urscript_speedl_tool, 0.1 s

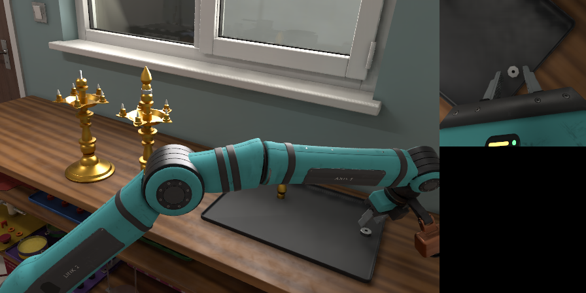R 438 569 802, -16 91 38, 93 0 38, 43. Base. Camera 622, 2 42 91, 100 -6 0

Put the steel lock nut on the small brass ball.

speedl(in_tool([-0.023, -0.008, 0.075, 0.00, 0.00, 0.00]), a=5)
rq_move(156)
set_base([0.000, 0.000, 0.00])
